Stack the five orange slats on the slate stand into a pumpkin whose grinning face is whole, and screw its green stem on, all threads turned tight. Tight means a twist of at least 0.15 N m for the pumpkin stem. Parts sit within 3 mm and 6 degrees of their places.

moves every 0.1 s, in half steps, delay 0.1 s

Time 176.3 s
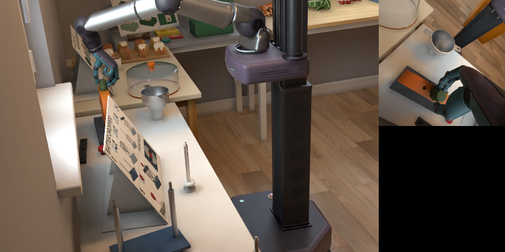C525 R402672738467594493591534522029t514524624i523567625m506570625r490542556l478542551e475591707

R501498502500482500500m500506500r500499506l501498503
R502498504501460497500i500508500r500499506l501498506
R500500504502432495500r500499503l500500504
R498502505507408490500m500501500r500500502l500500503
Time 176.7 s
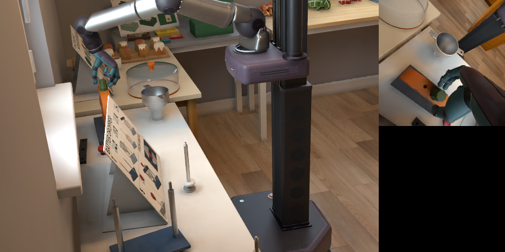C525 R402672738469594488587533536042t514518624i523575625m506576625r490541562l479540556e476591707

R495506504513392485500r500500502l500500502
R496508500519384484500r500500502e520506458
R496510497526380485500r500500502
R496510497531380490500r500500502l501500501
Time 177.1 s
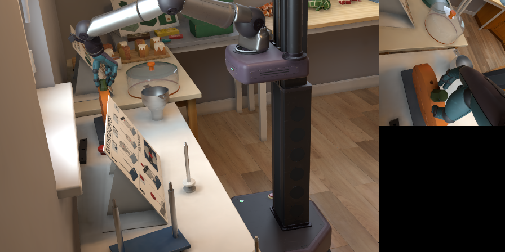C525 R401674738491598482541520589043t514518624i523576625m506576625r490541564l478540558e479590700

R499510498531380495500r500500502
R501510497529382500500t501502500m500499500l501499501
R504508498521386503500t501508499i500497500m500496499r500500499l500500499
R504504498515402504500t501502500i500500501m500499500r500500501l500499500
